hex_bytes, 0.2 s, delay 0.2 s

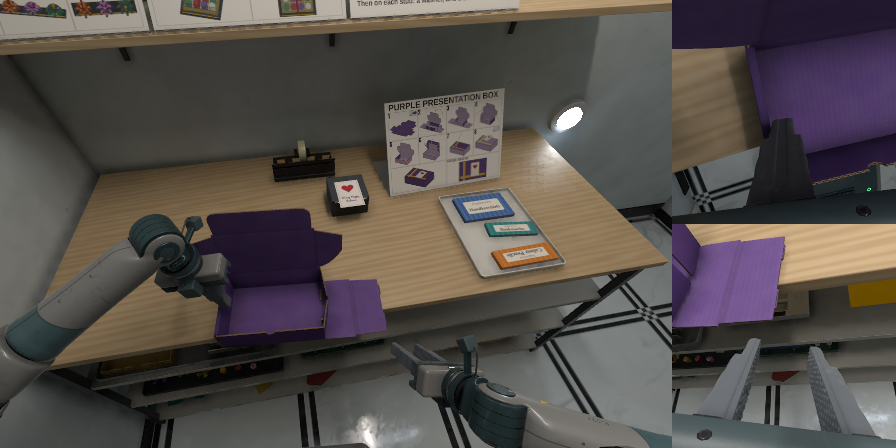R 162 739 258, -31 72 62, 94 34 8, 48. L -258 681 349, 16 98 7, 98 -16 6, 0. Base. Camera 1575, 0 76 65, 100 0 0

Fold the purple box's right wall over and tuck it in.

8027FE8048008008009F77CE89492B6D387880EFFF800800800
